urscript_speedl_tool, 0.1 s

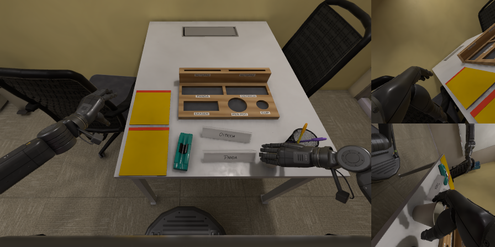R 334 598 259, 0 87 50, -100 0 0, 83, tips 15 -2 125, 21 96 126, 4 96 125, -12 96 122, -28 97 106. L -291 522 428, 15 82 56, -21 58 -79, 96, tips 15 12 123, 21 -106 124, 4 -106 125, -13 -107 122, -28 -104 102. Base. Head 0 54. Camera 656, 0 82 57, 100 0 0

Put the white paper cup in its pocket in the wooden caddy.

speedl(in_tool([0.000, 0.000, 0.000, 0.00, 0.00, 0.00]), a=5) # right
rq_move(53) # right
set_thumb([0.000, 0.030, 0.000]) # right
set_index([0.000, -0.030, 0.000]) # right
set_middle([0.000, -0.020, 0.000]) # right
set_ring([0.000, -0.020, 0.000]) # right
set_little([0.008, -0.018, 0.009]) # right
speedl(in_tool([0.000, 0.000, 0.000, 0.00, 0.00, 0.00]), a=5) # left
rq_move(0) # left
set_thumb([0.000, 0.000, 0.000]) # left
set_index([0.000, 0.000, 0.000]) # left
set_middle([0.000, 0.000, 0.000]) # left
set_ring([0.000, 0.000, 0.000]) # left
set_little([0.000, 0.000, 0.000]) # left
set_base([0.000, 0.000, 0.00])
set_head([0.00, 0.00])
